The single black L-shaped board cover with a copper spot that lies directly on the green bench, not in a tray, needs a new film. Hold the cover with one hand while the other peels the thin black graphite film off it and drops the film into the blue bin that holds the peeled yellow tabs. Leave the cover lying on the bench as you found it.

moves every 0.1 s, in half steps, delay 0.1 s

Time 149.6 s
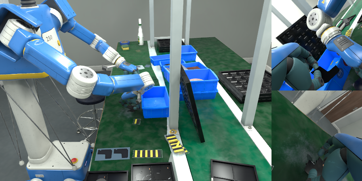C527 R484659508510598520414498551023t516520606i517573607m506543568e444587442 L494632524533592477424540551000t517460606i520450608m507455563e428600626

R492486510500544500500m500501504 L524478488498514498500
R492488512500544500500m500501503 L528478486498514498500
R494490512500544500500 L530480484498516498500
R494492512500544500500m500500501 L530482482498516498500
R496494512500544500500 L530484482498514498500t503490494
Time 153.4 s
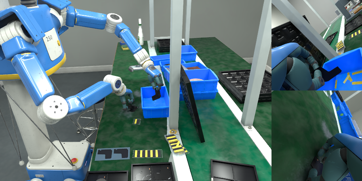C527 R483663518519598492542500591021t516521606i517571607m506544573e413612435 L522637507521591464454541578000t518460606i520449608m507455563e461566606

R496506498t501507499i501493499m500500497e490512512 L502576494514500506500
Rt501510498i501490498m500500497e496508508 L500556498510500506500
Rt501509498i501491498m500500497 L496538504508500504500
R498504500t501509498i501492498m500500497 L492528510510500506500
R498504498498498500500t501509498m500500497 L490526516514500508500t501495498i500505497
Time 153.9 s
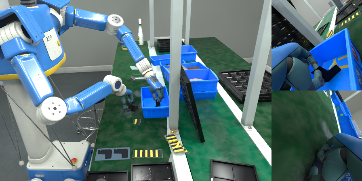C527 R483664518519598492542499591015t517525605i517567606m506543570e411614437 L522652507516595473452532582000t518460606i520449608m507455563e464566594

Rt501510498i501491498m500500497e496504506 L488524516518500510500t499500500i500501500
R500504494498494502500t501510497i502490497m500500497 L486526514524500514500t500502500i500498500
R502504488500490502500 L488524512528500516500t500504500i500496500
R506506482500484500500m500500497 L494520510530500518500t500501499i500498500
R506506480500482500500 L500516508530500516500t500503500i500497500e491452370
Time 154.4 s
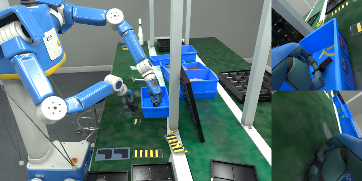C527 R483663517519598493538500593014t518526606i518567607m506543566e411614437 L519659511506599489450512586000t518463606i520447608m507455563e467556581

R506506478498484500500 L502512504530500516500t500508500i500492500m500501505e487484402
R506506478498486500500m500501498 L500514502528498514500t500510501i499492500m500500506e488510440
R506504482498486500500 L498514502524498514500t499510501i498493500m500500506e490522462
R506504484498488500500 L498508506514498508500t498509500i498495500m500500506e494514484
R504506488 L496504510t498510500i498491501m499501505e500508502
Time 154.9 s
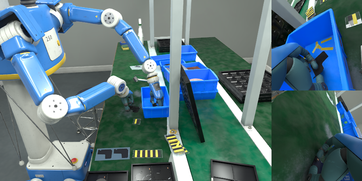C527 R484663514520598495525500597014t518526606i518567607m506544563e415610433 L519662512494599511450487586011t518474607i519440606m507456570e465552560

R502506492500496502500 L494504512t498509499i498490502e502502512
Rt500507497i501492497 L492502510t498510498i497486502e504502512
R502504494t500502499i500497499 L492502510t499508498i498488502m500500501e504502512
Rt500499500i500501500 L494502508t500504499i498488501e502502512
R502502494t500496500i500503500 L496502506t501497500i498490502e500500508
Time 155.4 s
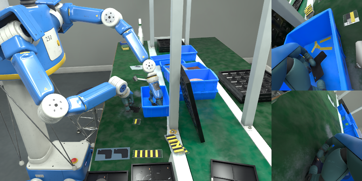C527 R484663513520598496523499597014t518527606i518567607m506544563e415609432 L518662514494599511450487585026t516483607i517428606m506457574e465551562

Rt500494501i500505500 L494504504t501496500e502506506
R498500498t499495501 L494502504t500496500e500502504
Li499497502e502508502
Rt499497500i499502501 Li499498503
Li499500503
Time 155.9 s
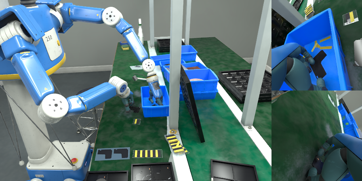C527 R484663513519598496523500597021t517522606i518572606m506544562e415609432 L518662515494599511450487585025t517479607i516423607m506457574e466551564

Rt500498500
Rt501500500i500502501 Li499501502
Rt500501500
R502500500t499499500i499504501m500499504 Lt500503500i499498501
R502498500i498505501m500498507 L494506506
R502492500t499497500i498506502m500498508 L492504508t500504500i499495500
